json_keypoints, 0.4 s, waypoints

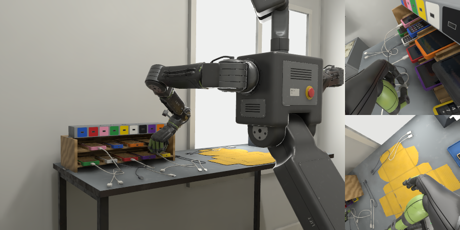R 470 -419 270, -4 91 -42, 55 -33 -77, 96, tips 15 -12 123, 21 106 124, 4 106 125, -13 107 122, -28 104 102. L 536 185 55, 20 0 -98, 6 -100 1, 2, tips 18 -33 107, 19 -56 108, 6 -45 63, -10 -43 56, -22 -42 51. Base. Camera -733 999 303, 81 -58 -5, -58 -82 1
{"right": {"points": [474.2, -527.5, 320.6, 438.0, -399.4, 314.8, 501.7, -437.8, 225.9], "thumb": [14.9, -12.0, 123.1], "index": [21.1, 105.6, 124.2], "middle": [3.9, 106.3, 125.3], "ring": [-12.5, 106.7, 121.6], "little": [-28.2, 104.4, 102.2]}, "left": {"points": [511.3, 184.4, 172.9, 536.5, 173.8, 55.6, 535.1, 195.8, 55.4], "thumb": [18.1, -33.2, 107.1], "index": [18.5, -55.6, 108.3], "middle": [6.3, -44.8, 62.7], "ring": [-10.0, -42.9, 55.7], "little": [-21.8, -41.6, 51.1]}, "base": [0.0, 0.0, 0.000]}

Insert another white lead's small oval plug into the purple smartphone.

{"right": {"points": [474.4, -527.6, 320.4, 438.2, -399.5, 314.6, 501.9, -438.0, 225.6]}, "left": {"points": [487.7, 147.4, 137.5, 510.4, 146.7, 19.2, 503.5, 165.5, 19.5], "thumb": [17.4, -37.8, 103.3], "index": [19.7, -48.1, 104.3], "middle": [6.3, -44.6, 63.4], "ring": [-10.1, -43.2, 55.5], "little": [-21.4, -41.6, 51.1]}}
